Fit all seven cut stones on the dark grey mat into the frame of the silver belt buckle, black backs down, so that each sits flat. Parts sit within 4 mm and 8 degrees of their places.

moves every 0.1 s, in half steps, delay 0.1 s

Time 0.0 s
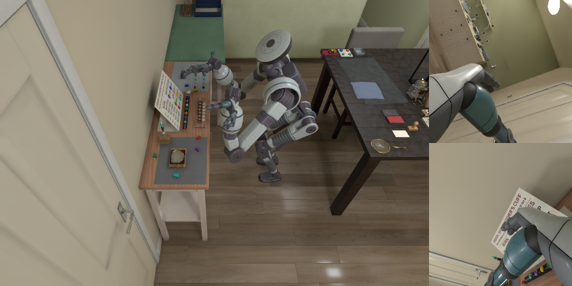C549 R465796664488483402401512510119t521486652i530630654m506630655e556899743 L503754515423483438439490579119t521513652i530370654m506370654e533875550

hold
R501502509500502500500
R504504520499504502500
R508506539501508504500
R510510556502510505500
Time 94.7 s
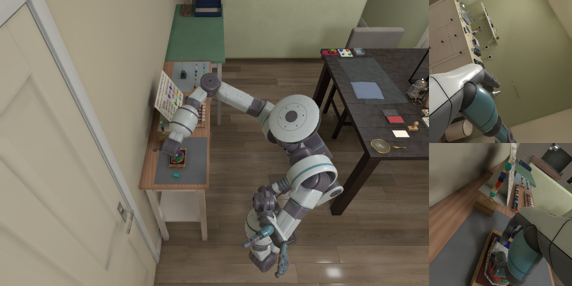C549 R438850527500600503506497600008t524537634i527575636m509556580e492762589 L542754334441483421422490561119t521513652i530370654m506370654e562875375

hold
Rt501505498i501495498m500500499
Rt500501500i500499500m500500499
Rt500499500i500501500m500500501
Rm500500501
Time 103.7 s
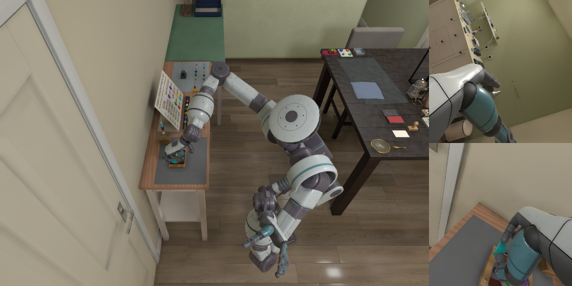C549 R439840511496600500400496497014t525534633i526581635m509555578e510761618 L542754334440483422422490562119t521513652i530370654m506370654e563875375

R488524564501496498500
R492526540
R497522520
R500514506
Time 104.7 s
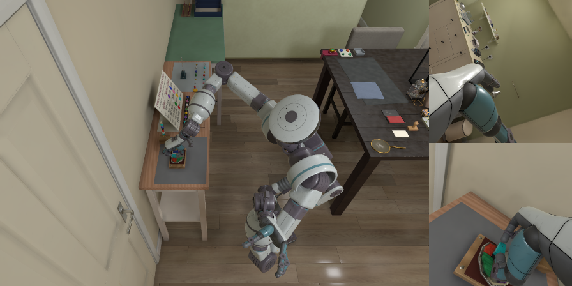C549 R437846521497600500400497495014t524534633i526581635m509555578e514766625 L542754334441483421422490561119t521513652i530370654m506370654e562875375

R501508503499502502500
R499508502
R500508500
R500506500
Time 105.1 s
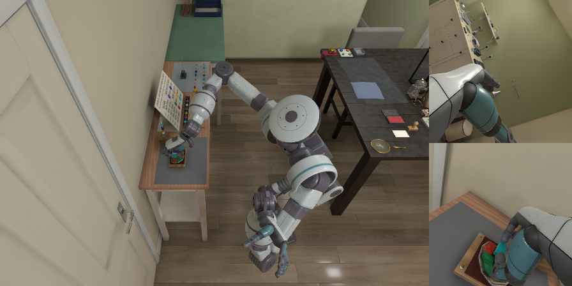C549 R437847521496600500400496496014t524534633i526581635m509555578e514767625 L542754334441483421422490561119t521513652i530370654m506370654e562875375

R502508501
R502508501
hold
R500502500
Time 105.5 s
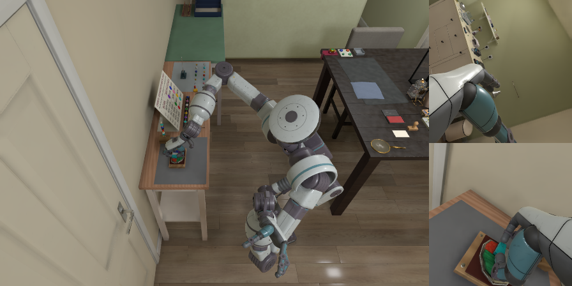C549 R437849522496600500400496496014t524534633i526581635m509555578e514768625 L542754334441483421422490561119t521513652i530370654m506370654e562875375

R500504500
R500508500
hold
R500504500
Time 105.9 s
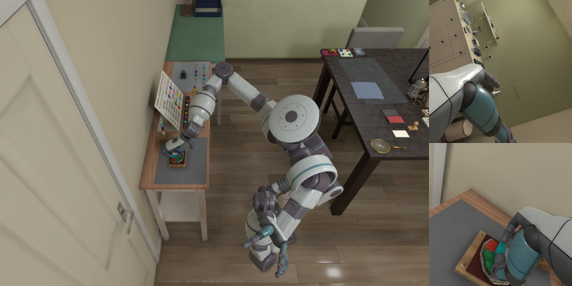C549 R437850522496600500400496496014t524534633i526581635m509555578e514768625 L542754334441483421422490561119t521513652i530370654m506370654e562875375

hold
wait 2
Rt500504498i501495498
Rt500501500i500499500
Rt500499500i500501500
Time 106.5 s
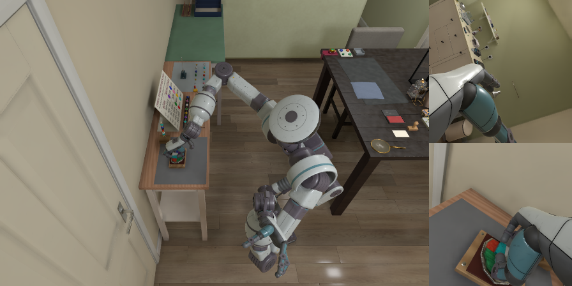C549 R437850522496600500400496496014t525534633i526581635m509555578e514768625 L542754334441483421422490561119t521513652i530370654m506370654e562875375

hold
Rt500498500i500502500
Ri500503500m500499506
Rm500498509
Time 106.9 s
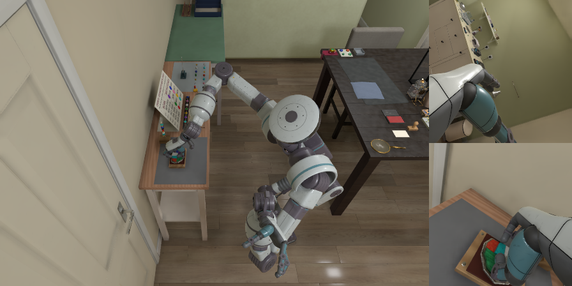C549 R437850522496600500400496496016t524532633i526582635m509555578e514768625 L542754334441483421422490561119t521513652i530370654m506370654e562875375

Rm500498509
R500498500m500500508
R500496500
R499488502m500501504
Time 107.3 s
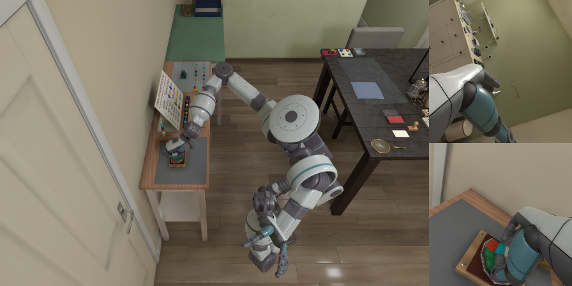C549 R437850522496600500400496496017t524532633i526584635m509553590e514768625 L542754334441483421422490561119t521513652i530370654m506370654e562875375

R500478506
R502468518500502500500
R506462536500504500500
R511458561501506503500t500501500i500499500
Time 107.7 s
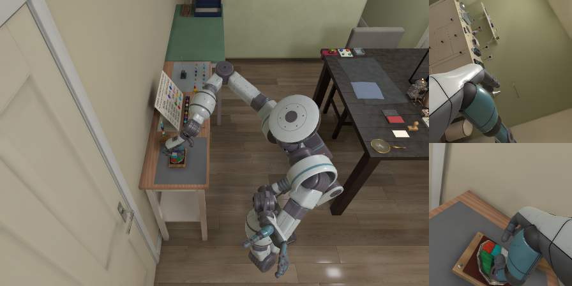C549 R437845524496600500400496496017t524532633i526584635m509554593e518767629 L542754334441483421422490561119t521513652i530370654m506370654e562875375

R515460586500508506500e564528567
R520468607500512513500e582546581
R526480621500516519500e598564589
R527490628502516526500e608586586
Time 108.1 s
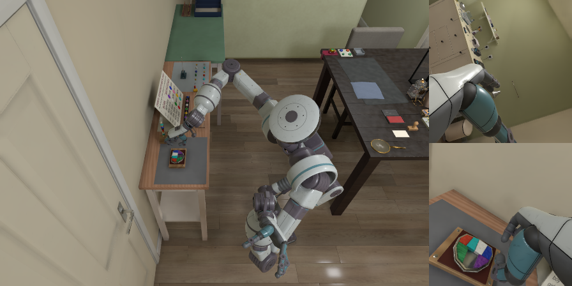C549 R441837543489599500401489504016t524532633i526584635m509554593e534775645 L542754334440483422422490562119t521513652i530370654m506370654e563875375

R527498628504518531500
R527502630506520532500
R527504628507520530500
R525504627507520523500
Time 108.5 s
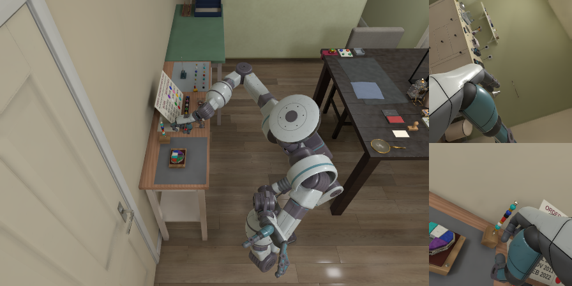C549 R445836570468595505407468516016t524533633i526583635m509554593e559796659 L542754334440483422422490562119t521513652i530370654m506370654e563875375

R525504629507522517500
R523504629507522511500
R521502628504522506500e588566509
R520502630502522501500
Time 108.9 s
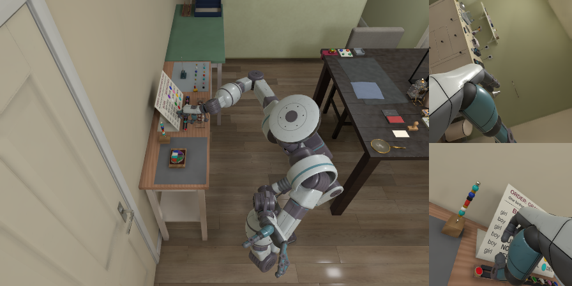C549 R450836597459590514414457528016t524533633i526583635m509554593e580814663 L542754334440483422422490562119t521513652i530370654m506370654e563875375

R520500630502524501500
R518500629501524498500
R518500629497522490500e549528498
R517500633493522485500
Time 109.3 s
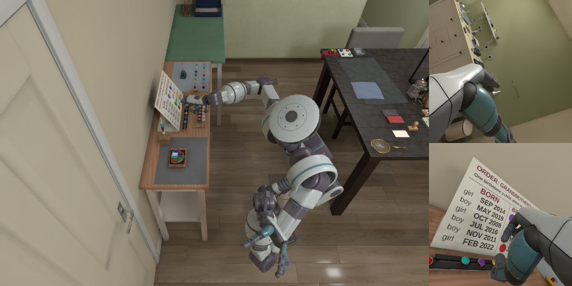C549 R454837624463591520419458541016t524533633i526583635m509554593e593824663 L542754334440483422422490562119t521513652i530370654m506370654e562875375

R517498633488522479500
R515496632483520475500
R515498632482518473500e493490502
R515504632481518474500e490484503
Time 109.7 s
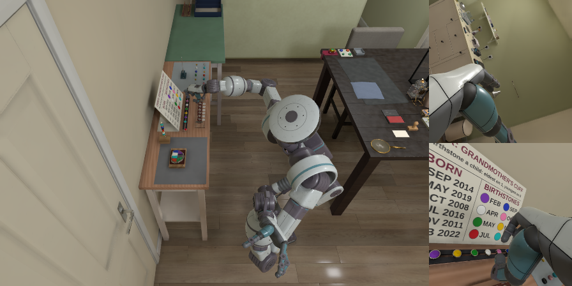C549 R459837652480597514421476556016t524533633i526583635m509554593e596826663 L542754334440483421422490561119t521513652i530370654m506370654e562875375

R515512632483518477500e489488502
R516522624487516483500e491494501
R516532607493514489500e502498501
R513540585498510495500
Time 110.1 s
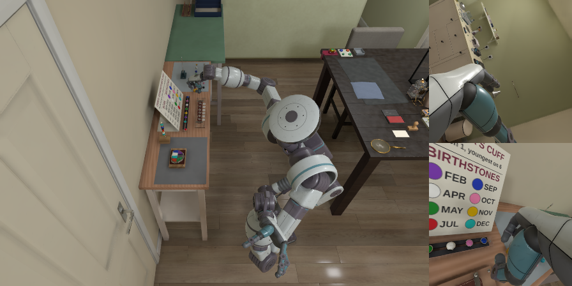C549 R463840678496600503426495567016t524533633i526583635m509554593e594824663 L542754334440483422422490562119t521513652i530370654m506370654e562875375

R511544561501508498500
R506542538
R502534518
R500522506
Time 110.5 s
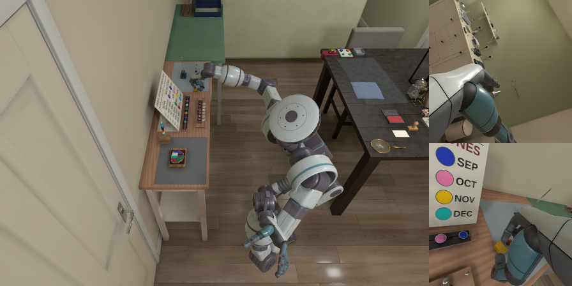C549 R465848689498600502429497570016t524533633i526583635m509554593e596826663 L542754334441483421422490561119t521513652i530370654m506370654e562875375

R500510500
R500502500
hold
hold
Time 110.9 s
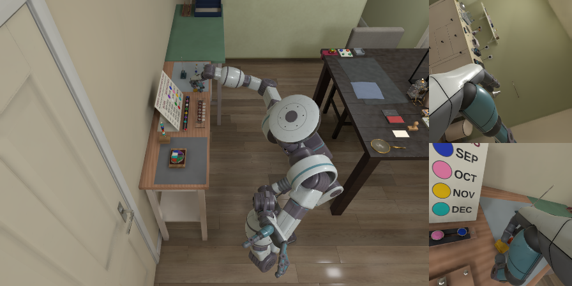C549 R465850690498600503429496570016t524533633i526583635m509554593e597826663 L542754334441483421422490561119t521513652i530370654m506370654e562875375

R499500502
R496502505502500501500
R493502508501500503500
R493502508503500503500
R495502509503500503500
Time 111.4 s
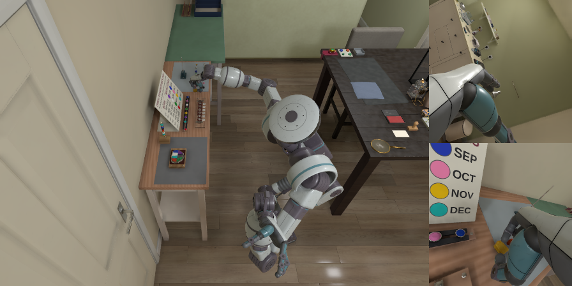C549 R464851691496600504429495570016t524533633i526583635m509554593e596826663 L542754334441483421422490561119t521513652i530370654m506370654e562875375

R495504509
R495504509501500503500
R495502509503500503500
R495502509503500503500
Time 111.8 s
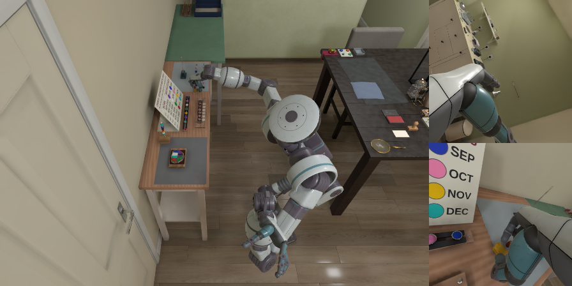C549 R463851693495600506429492570016t524533633i526583635m509554593e596826663 L542754334441483421422490561119t521513652i530370654m506370654e562875375

R495502509503500503500
R493504508
R494504511503500503500
R494502511
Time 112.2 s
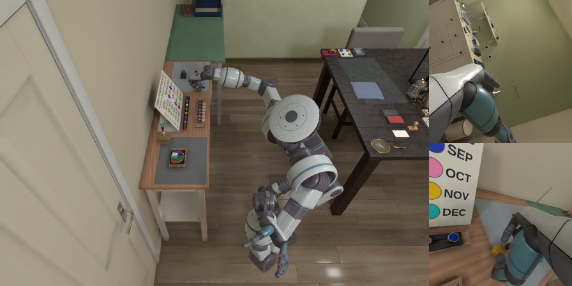C549 R461852695493599508429490570016t524533633i526583635m509554593e596827663 L542754334441483421422490561119t521513652i530370654m506370654e562875375

R495502509503500503500
R493502508
R495504509503500503500
R495502509
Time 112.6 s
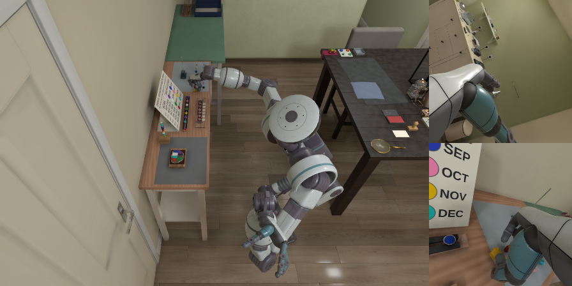C549 R460852697491599509429487570016t524533633i526583635m509554593e596827663 L542754334441483421422490561119t521513652i530370654m506370654e562875375

R495504509503500503500
R493502508
R495504509501500503500
R495502509503500503500e504494501
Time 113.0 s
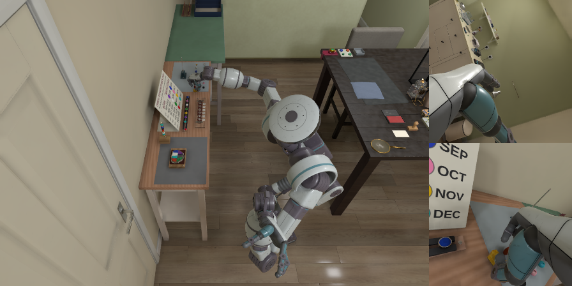C549 R459853699489599511430485569016t524533633i526583635m509554593e596827662 L542754334441483421422490561119t521513652i530370654m506370654e562875375

R495504509
R495502509503500503500
R494502511
R495504509501500503500
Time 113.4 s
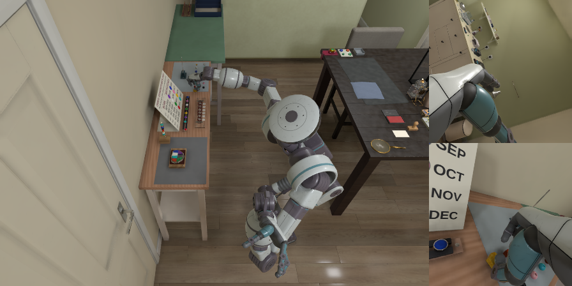C549 R458854701488598513430482569016t524533633i526583635m509554593e596826663 L542754334441483421422490561119t521513652i530370654m506370654e562875375

R497506503
R500510500
R500510500
R500500500
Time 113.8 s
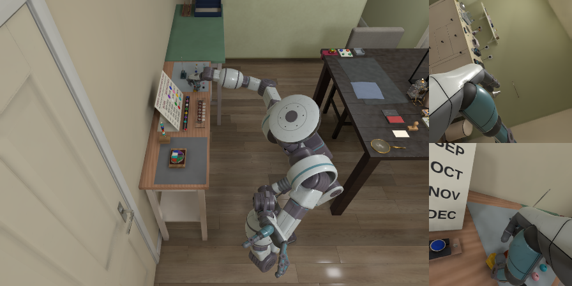C549 R457855702487598513430482569015t524533633i526583635m509554593e596826663 L542754334441483421422490561119t521513652i530370654m506370654e562875375

hold
hold
hold
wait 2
R496500501
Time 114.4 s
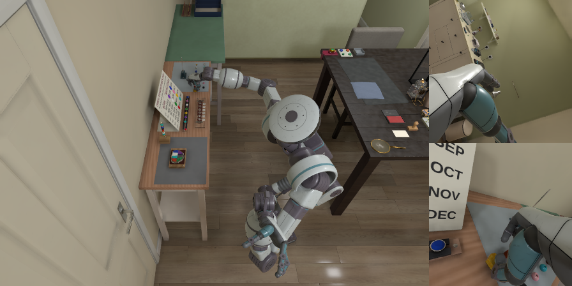C549 R457854702487598513430482569016t524533633i526583635m509554593e596826663 L542754334441483421422490561119t521513652i530370654m506370654e562875375

R492500499
R484502499
R477502500
R474500502
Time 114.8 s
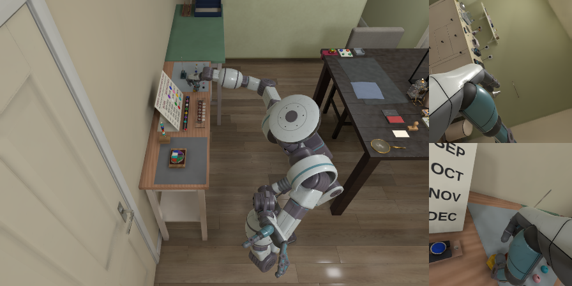C549 R455855701487598513430482569016t524533633i526583635m509554593e593825663 L542754334441483421422490561119t521513652i530370654m506370654e562875375

R474500502
R481500500
R487500500
hold
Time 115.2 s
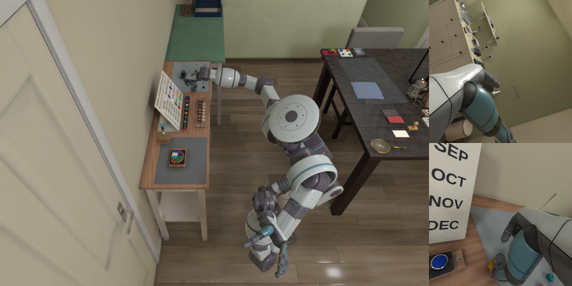C549 R450855702487598513430482569016t524533633i526583635m509554593e589822663 L542754334441483421422490561119t521513652i530370654m506370654e562875375

hold
R500496500
R500492500
R500492500
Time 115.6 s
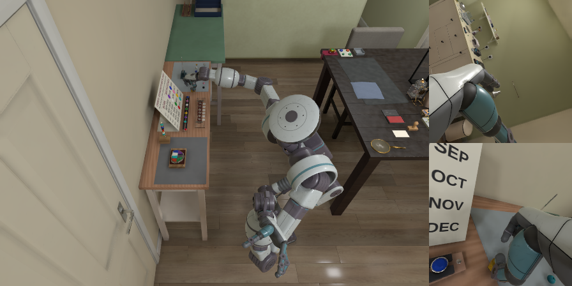C549 R450854702487598513430482569016t524533633i526583635m509554593e589822663 L542754334441483421422490561119t521513652i530370654m506370654e562875375

hold
hold
hold
R503498491t500501500
R508496482500502500500
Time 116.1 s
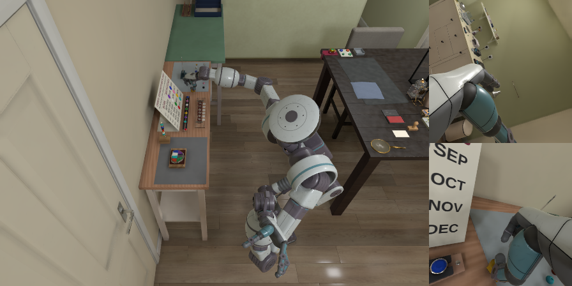C549 R450853701487598513430482569016t524533633i526583635m509554593e589822663 L542754334441483421422490561119t521513652i530370654m506370654e562875375

R509494480498510499500
R508496484495520496500
R505498485490528492500
R505500487485532488500
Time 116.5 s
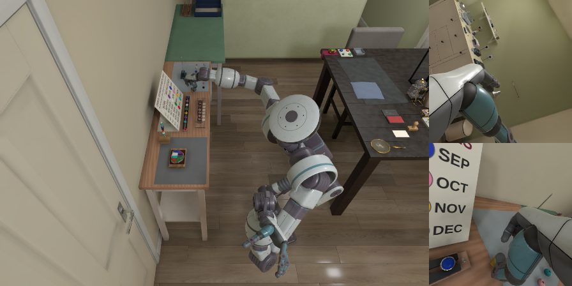C549 R452852697489599511437484576015t524534633i526583635m509554593e588821663 L542754334441483421422490561119t521513652i530370654m506370654e562875375

R505500485487534489500
R505500485491532490500
R508498484494528494500
R508498484497524497500e485478501
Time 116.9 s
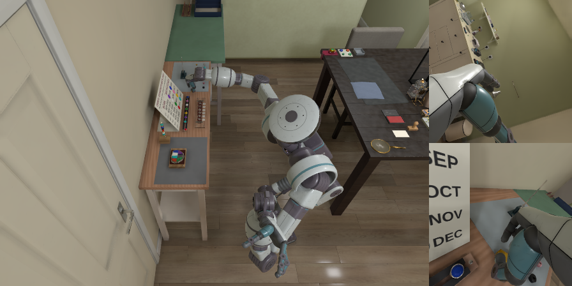C549 R453852694497600504455495589015t524534633i526583635m509554593e581816663 L542754334441483421422490561119t521513652i530370654m506370654e562875375

R508500482
R507500481501504498500
R506500487
hold
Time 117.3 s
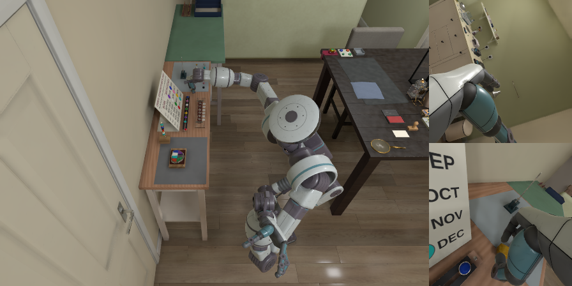C549 R455852690499600504463496593015t524534633i526583635m509554593e581815663 L542754334441483421422490561119t521513652i530370654m506370654e562875375

hold
hold
R499500502
R503504503500502500500
R507506505
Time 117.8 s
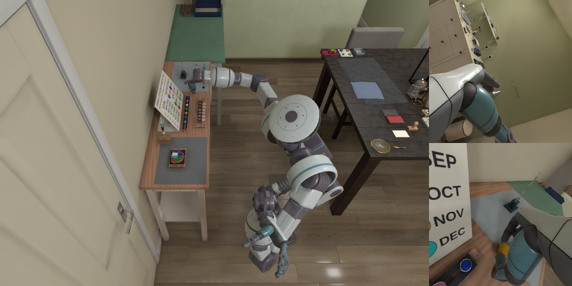C549 R455853690499600504463496593015t524534633i526583635m509554593e581815663 L542754334441483421422490561119t521513652i530370654m506370654e562875375

R508506507500504500500
R506506506
R506506506500504500500
R508506507498504499500
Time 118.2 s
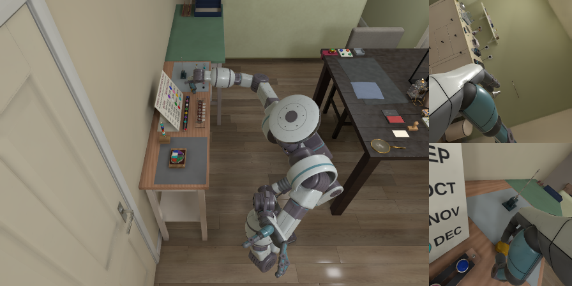C549 R457854692499600504465496594015t524534633i526583635m509554593e582816663 L542754334441483421422490561119t521513652i530370654m506370654e562875375

R508506507
R507506505500502500500
R503506503
R501504503
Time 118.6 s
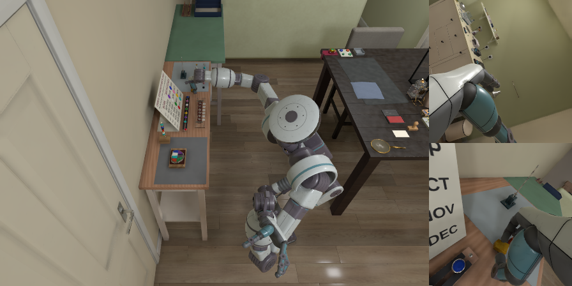C549 R458855693499600503467497594015t524534633i526583635m509554593e583817663 L542754334441483421422490561119t521513652i530370654m506370654e562875375

R501504504
R501504504
R501506504
R501506504
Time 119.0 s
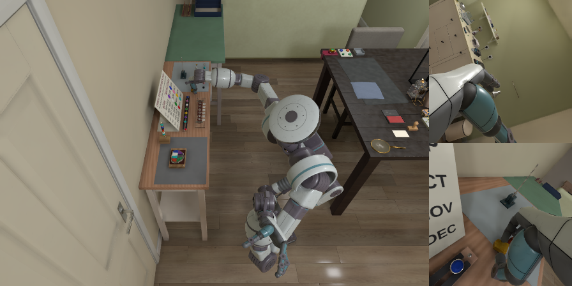C549 R458856693499600503467497594015t524534633i526583635m509554593e583817663 L542754334441483421422490561119t521513652i530370654m506370654e562875375

R500500500
hold
hold
hold
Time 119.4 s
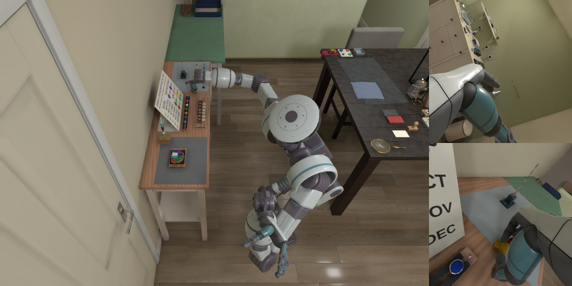C549 R458856694499600503467496594014t524534633i526583635m509554593e583817663 L542754334441483421422490561119t521513652i530370654m506370654e562875375

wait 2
Ri499500500
R500498500
R499496504
R496496511
R494500517
R495506513
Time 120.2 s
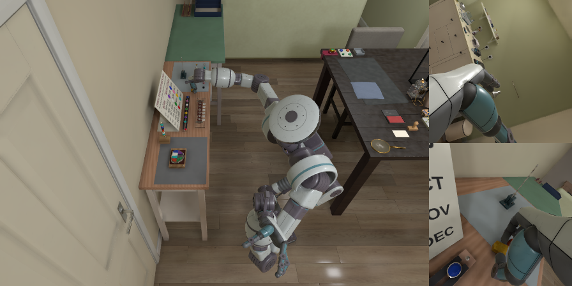C549 R457855696499600503467497594014t524534633i526583635m509554593e582817663 L542754334441483421422490561119t521513652i530370654m506370654e562875375

R498512506t500501500i500498500
R499510502t500504500i501495500
hold
Ri501495500
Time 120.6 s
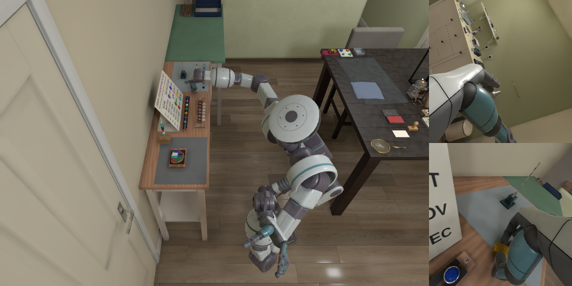C549 R457857696499600503467497594009t524537633i526579635m509554593e582817663 L542754334441483421422490561119t521513652i530370654m506370654e562875375

Rt500502500i501495500
Rt500499499i500498499
Rt500503497i500496497m500500497
Rt501507496i501494496m500499496
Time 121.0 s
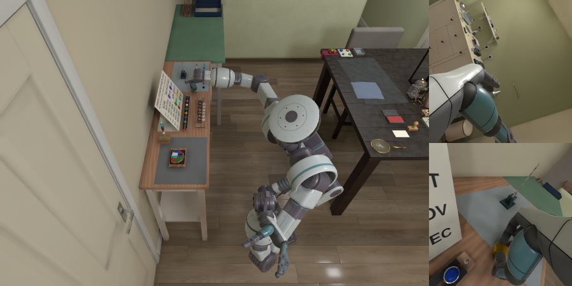C549 R457857696499600503467497594010t524536633i526577635m509554592e582817663 L542754334441483421422490561119t521513652i530370654m506370654e562875375

Rm500499496
Rt501509497i502492497m500500496
Ri501492497m500500496
Rm500500496
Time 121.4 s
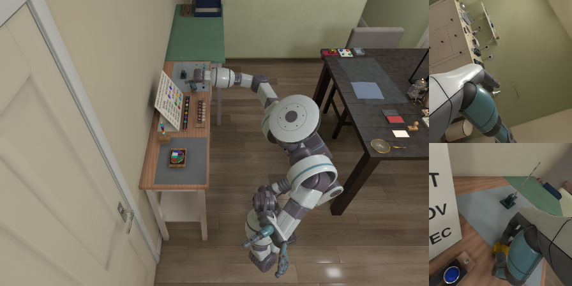C549 R457857696499600503467497594009t525536633i527578635m509554586e582817663 L542754334441483421422490561119t521513652i530370654m506370654e562875375

Rm500500496
R500498500
R501488498m500500496
R500474494
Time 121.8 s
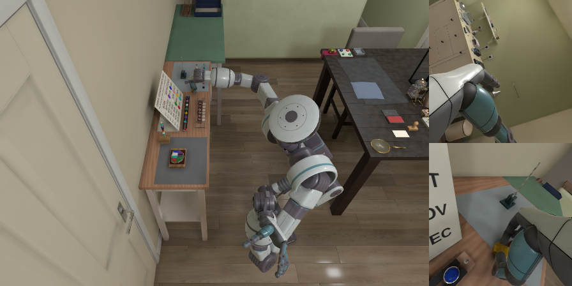C549 R457856696499600503467497594009t525536633i526578635m509554582e582817663 L542754334441483421422490561119t521513652i530370654m506370654e562875375

R500456483500494500500
R498442470500484500500m500502498
R496434444501474503500
R496436420503466503500
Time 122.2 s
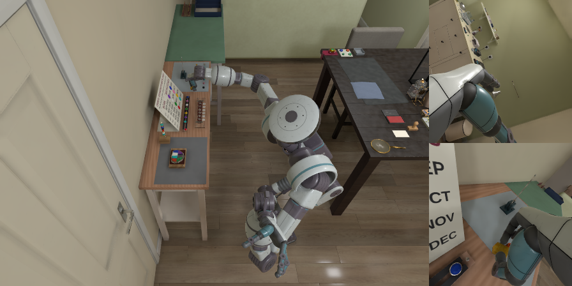C549 R457845690498600504458496591010t525536633i526578635m509555579e582818663 L542754334441483421422490561119t521513652i530370654m506370654e562875375

R496448397508458507500e527516501
R495462386512452513500e536522500
R496480384518450515500
R496490389519450517500
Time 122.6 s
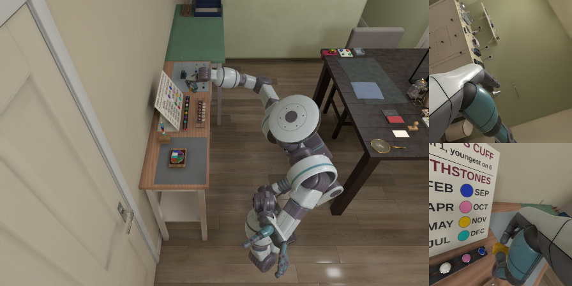C549 R455836668488599511432483572010t525536633i526578635m509556579e589822663 L542754334441483421422490561119t521513652i530370654m506370654e562874375

R497500393519450517500
R498504396518450515500e542528496
R498504397519450513500e535516497
R497504399519450511500
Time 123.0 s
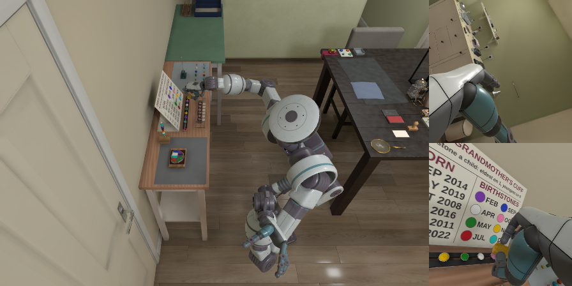C549 R454836647472594519415467540010t525536633i526578635m509556579e597827662 L542754334441483421422490561119t521513652i530370654m506370654e562875375

R497502399518448508500
R497502399517448506500
R495502399515448501500
R493502398514446496500e489474507
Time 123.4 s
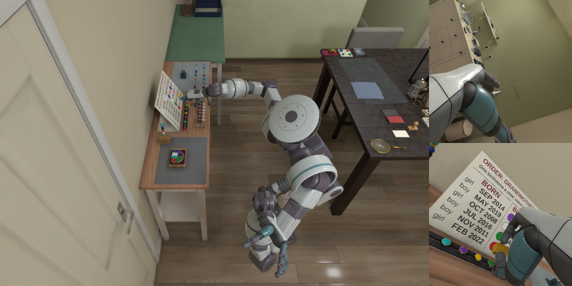C549 R453836626462590520408460503010t525536633i526578635m509556579e599828662 L542754334441483421422490561119t521513652i530370654m506370654e562875375

R493502400513446494500e477466507
R493502400511446493500e468464506
R493500398511446493500e460462505
R493500398513446492500e453456507
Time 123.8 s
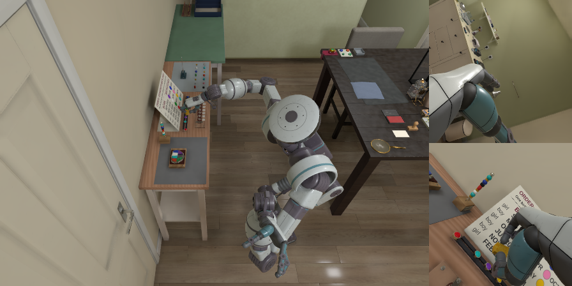C549 R452836605459590514413466465010t525536633i526578635m509556579e592821664 L542754334441483421422490561119t521513652i530370654m506370654e562874375

R493500400512446489500e440452502
R491500399508446488500e430448499
R489498399506446483500
R489502399505448479500
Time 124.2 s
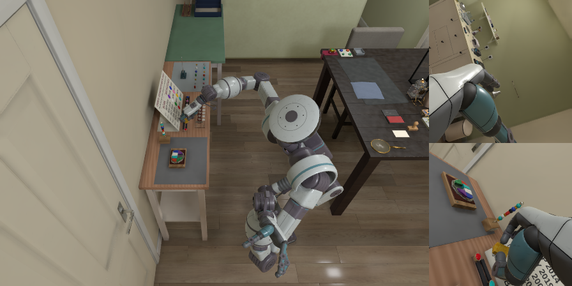C549 R451837584463593507431477432010t525536633i526578635m509556579e579810664 L542754334441483421422490561119t521513652i530370654m506370654e562875375

R486498400504450476500
R487500398502450475500
R488500396503450473500
R486500394504452472500
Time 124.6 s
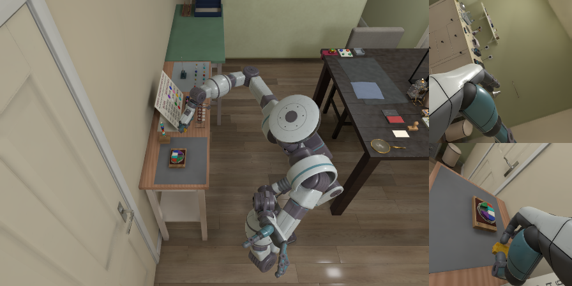C549 R449837562478598499457490411010t525536633i526578635m509556579e556794658 L542754334441483421422490561119t521513652i530370654m506370654e562874375

R484502387502452471500
R485508380500454475500e371436421
R487516385500458481500
R491522399501464485500
